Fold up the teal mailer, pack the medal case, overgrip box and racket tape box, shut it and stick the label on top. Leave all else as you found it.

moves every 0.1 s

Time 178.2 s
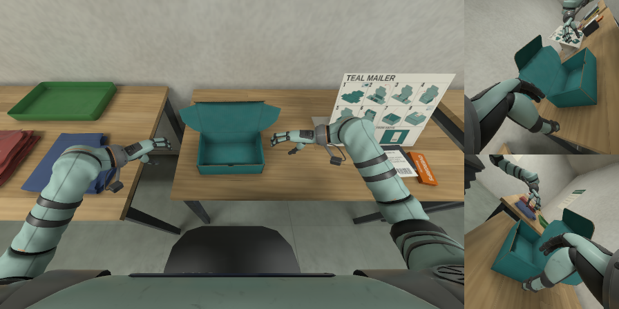C558 R544614327464593511411463526062t513502605i518576606m503577605e608603254 L441612319529592528435540436051t513493605i518429606m504429605e386604229 E500552

hold
L500498498
hold
hold
R518498488500504501500t500496500i500504500m500504500
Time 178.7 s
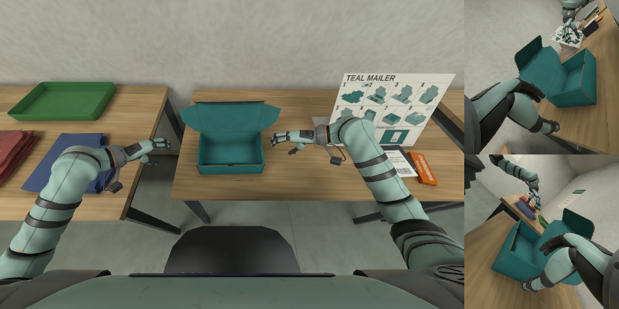C558 R545614326464593511411463527062t513502605i518576606m503577605e608603254 L441612318529592528435540436051t513493605i518429606m504429605e386604228 E500552

R537498476500508501500t500490499i500510499m500510500
R543498471500509501500
R543497471500509501500e513495453
R543498472500509500500i500502500
R542498473500509500500 L500499500
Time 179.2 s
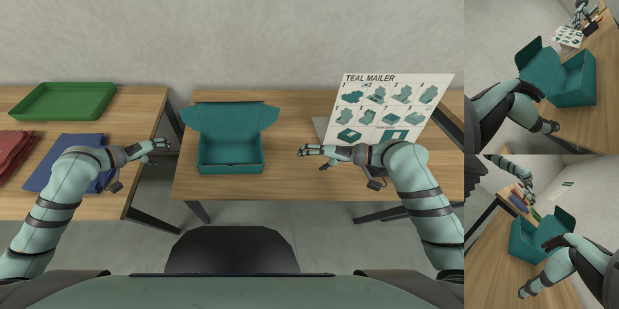C558 R568613312465592518418461542081t513492604i518587605m503586605e616600230 L441612319529592528435540436051t513493605i518429606m504429605e386604229 E500552

R542498473500509500500
R543498473500509500500
R543498472500509500500e497492460
R543498472500509500500
R542498472500509501500
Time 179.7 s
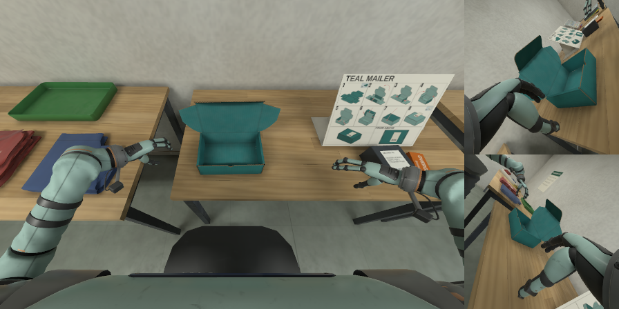C558 R592613297468592525427460555081t513492604i518587605m503587605e616595207 L441612319529592528435540436051t513493605i518429606m504429605e386604229 E500552

R542498472500509501500
R542498473500509500500
R540498474500509500500
R525498484
R508499494
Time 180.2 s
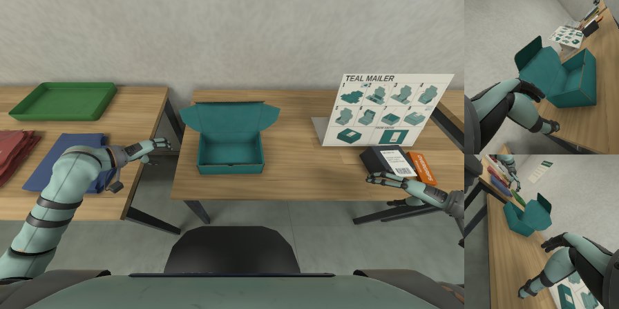C558 R610612286471591529436459564081t513492604i518587605m503587605e613591194 L441612319529592528435540436051t513493605i518429606m504429605e386604230 E500552

hold
hold
hold
B499498501
B497494504
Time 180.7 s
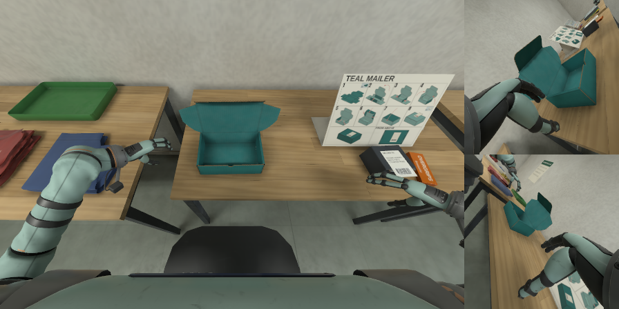C558 R610612286471591529435459564081t513492604i518587605m503587605e614590193 L441612319529592528435540436051t513493605i518429606m504429605e386604229 E500552

B495490507
B492486510
B490482512
B488478514
B486475517
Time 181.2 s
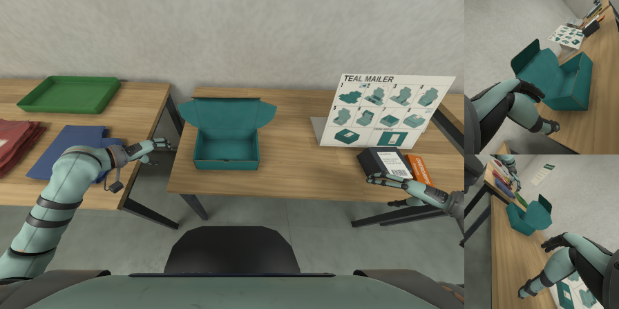C558 R610612286471591529435459564081t513492604i518587605m503587605e612590194 L441612319529592528435540436051t513493605i518429606m504429605e385604231 E500552

B484471520
B483466523
B481463525
B479460527
B477456529
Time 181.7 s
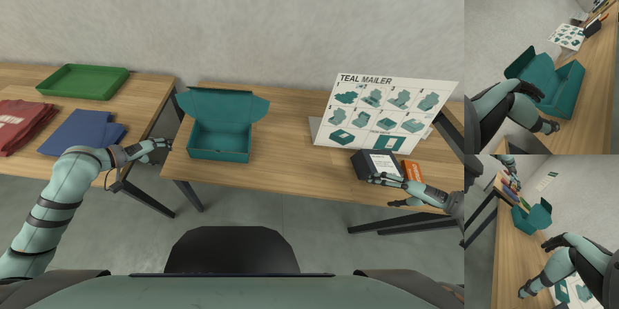C558 R610612286471591529435459564081t513492604i518587605m503587605e611590194 L441612319529592528435540436051t513493605i518429606m504429605e384604232 E500552

B475453531
B474451533
B473448535
B472445537
B471443538
